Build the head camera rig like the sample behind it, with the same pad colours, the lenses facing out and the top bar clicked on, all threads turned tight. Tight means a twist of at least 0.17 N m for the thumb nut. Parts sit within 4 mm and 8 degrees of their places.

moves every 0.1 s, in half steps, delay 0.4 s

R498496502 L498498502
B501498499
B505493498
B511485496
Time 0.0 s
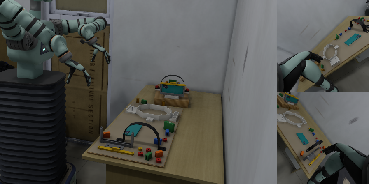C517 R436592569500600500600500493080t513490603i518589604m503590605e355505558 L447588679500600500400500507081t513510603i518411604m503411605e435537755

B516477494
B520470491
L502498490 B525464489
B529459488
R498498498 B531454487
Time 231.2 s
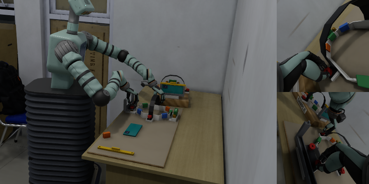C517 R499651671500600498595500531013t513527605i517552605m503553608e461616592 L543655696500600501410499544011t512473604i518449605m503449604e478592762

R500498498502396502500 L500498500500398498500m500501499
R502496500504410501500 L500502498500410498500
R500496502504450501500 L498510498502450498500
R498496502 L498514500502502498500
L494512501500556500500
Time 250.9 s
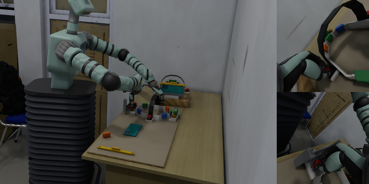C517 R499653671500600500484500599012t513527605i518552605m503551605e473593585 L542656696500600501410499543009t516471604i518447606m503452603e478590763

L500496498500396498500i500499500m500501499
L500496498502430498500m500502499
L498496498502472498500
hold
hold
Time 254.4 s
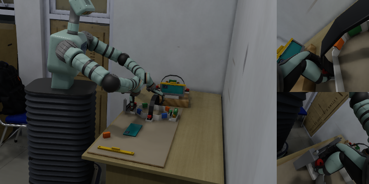C517 R499655671500600500494500600022t512520605i518554606m503555606e472594585 L543658696500600500403500474022t512479604i518444605m504444605e479597751

Rt501518495i499487496m501497498 Lt501497500i500501500m500501500
Rt502519495i499487496m501496498 Lt501489498i499506498m500503498
Rt502519495m500495498 Lt502484496i499510497m500505497
hold
Ri499487495m500495497 Lt501485496i500510497m500507497
Rt502519494i499486495 Li500511497
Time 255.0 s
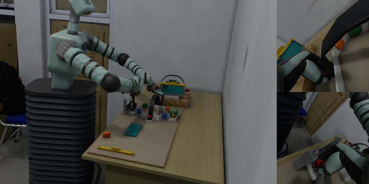C517 R499655671500600500494500600017t513521605i518551606m504550606e472594585 L543658697500600500403500474020t512481604i518446605m503451606e479597751

Rt502520494 Lt502485496
Lt502484495
R498496500500502500500t502521494m500495498 Lt502483495i499511496
R498498500500528500500i500485495 L498496500500528500500e502488516
R498498500500562500500t502521493i500485494m501494498 L498498498500562500500t502483495
R498498500500578500500t503521493e478524485 L498498498498578500500
R498498500500582500500t506523492i498484493m501493497 L496496499498582502500t500480494i499514495
R498498500500584498500t509524492m500492496 L496498499500584502500t499479493i499515494
R500496500502582498500t511524492i497486494 L496498499500582500500i499516494
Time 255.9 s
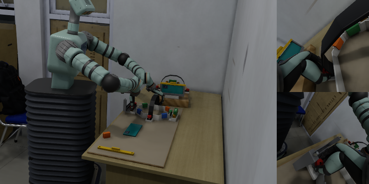C517 R500655671500600500503500600016t512522605i518551606m503550605e472594584 L543658697500600501402500482016t513478604i518448605m503452605e479596753

R502496500502556498500t512524492 L498496498498554498500t496481494i500517494
R500496500500524498500 L498496498498522498500t494482494
Rt514525492
Lt492481493i499518493
Rt515525492
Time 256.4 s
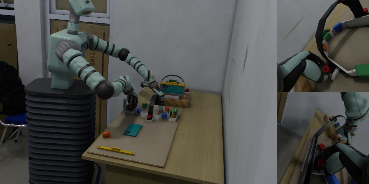C517 R499656671500600499565501576015t506522604i519549605m504551605e465605583 L543658697499600501413499548015t517476604i517446606m503453605e479589762

hold
R500496500500498500500t514522493i499488495m500493497 L496496501502500502500t495484495i498515495m501504498
R498496500500472500500t506509498i500495498m500497499 L496498501502474502500t497493498i499506498m501502499
R498498498498440500500t499500500i500501500m500501500 L496498501500440500500t500501500i501500500m500499500
R496498499498422500500t498499500 L496498501500422500500t500501500i500499500
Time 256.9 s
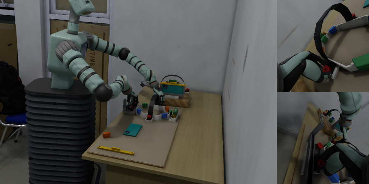C517 R500656671501600500577500563015t506522604i517549605m503551605e464607584 L543658696500600500422500562014t517476604i519446606m502453605e479589763

R496498499500418502500t498498500i500501500m500502500 L498496500500416500500t501502500i500499500m500499500
R498496498500418502500t499498500m500503500e534450511 L498496502500416498500t501502500i500498500m500499500e505520455
R500496498500420500500t500496499i500503499m500505499 L498496500502418498500t501504500i500496500m500496500
R498496500502444500500t503497500i500506499m501507500 L498496498502444498500t499504500i499496500m500490500
Rt504500500i500507499m500505500 L498494498t497503500i499498500m501492500
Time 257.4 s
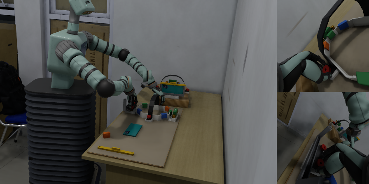C517 R499656671501600499548501588019t507520605i518552606m503552605e468598582 L543658696499600500405499530018t516478604i520445606m502450605e478591760

Rt505502500i500504500 Lt496500500
L498496500500498500500t497498500
hold
Rt501501500 Li499500499
Rt501502500m501499500 Lt500498500i499504499m500502500
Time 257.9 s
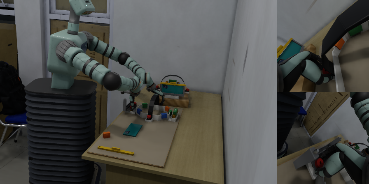C517 R499656671501600500495500600028t508517604i518557605m503558605e473591585 L543658696500600500403500475028t516482604i519441606m502444605e479595751

Rt501505500i500496500m501495500 Lt500495500i500506500m500505500
R496496501 L498496498i500504500m500505500
Rt501500500i500496500m500495500 Lt500501500i500505500m500505500
Ri500496500m500495500 Lt500501500i500502500m500505500
Rt501499500i500496500m500495500 Li500501500m500505500
Ri500496500m500495500 Lm500506500
